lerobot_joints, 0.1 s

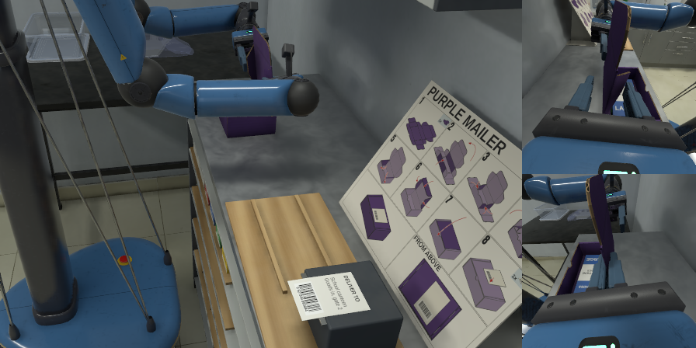R joints 9 12 79 74 -101 80, 494 -66 123, -4 96 -27, 99 8 13, 8. L joints 8 11 80 75 -100 81, 493 62 125, -3 -96 -27, -99 7 -12, 54. Torso joints 750. Base. Camera 170 -1210 637, 22 81 -55, 97 -24 4
{"right_j1.pos": 8.7, "right_j2.pos": 11.6, "right_j3.pos": 79.2, "right_j4.pos": 74.4, "right_j5.pos": -100.9, "right_j6.pos": 80.4, "right_grip.pos": 8, "left_j1.pos": 8.3, "left_j2.pos": 11.1, "left_j3.pos": 80.0, "left_j4.pos": 74.6, "left_j5.pos": -100.2, "left_j6.pos": 81.0, "left_grip.pos": 57, "t1.pos": 749.5, "forward.pos": 0.0, "left.pos": 0.0, "turn_left.pos": 0.0}

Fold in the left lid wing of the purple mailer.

{"right_j1.pos": 8.6, "right_j2.pos": 11.5, "right_j3.pos": 79.4, "right_j4.pos": 74.4, "right_j5.pos": -100.7, "right_j6.pos": 80.4, "right_grip.pos": 0, "left_j1.pos": 8.2, "left_j2.pos": 11.2, "left_j3.pos": 80.0, "left_j4.pos": 74.5, "left_j5.pos": -100.1, "left_j6.pos": 81.1, "left_grip.pos": 17, "t1.pos": 749.6, "forward.pos": -0.1, "left.pos": 0.1, "turn_left.pos": 0.0}
